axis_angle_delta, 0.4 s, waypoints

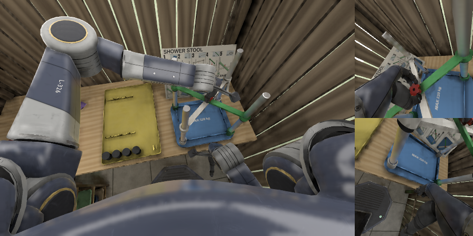R 167 -169 926, -40 2 -92, 88 -26 -39, 96, tips 15 -12 123, 21 106 124, 4 106 125, -13 107 122, -28 104 102. L 421 -186 1065, -1 1 -100, -76 65 1, 26, tips 17 -25 124, 24 -66 125, 7 -67 125, -9 -40 62, -21 -39 57. Base. Head -6 64. Camera 93 -8 1562, 43 -5 -90, -11 -99 0

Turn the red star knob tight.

right position: 0.0 0.0 0.0; rotation: -0.25 0.97 -0.03 0.1
left position: 0.0 0.0 0.0; rotation: -0.02 0.01 -1.00 33.1; gripper: 1.0; thumb: -0.2 -1.3 -0.3; index: -0.1 0.8 -0.2; middle: -0.1 0.8 -0.2; ring: -0.1 0.0 -0.4; little: 0.0 0.0 -0.2
base: 0.0 0.0 0.0
head: 0.1 -0.2
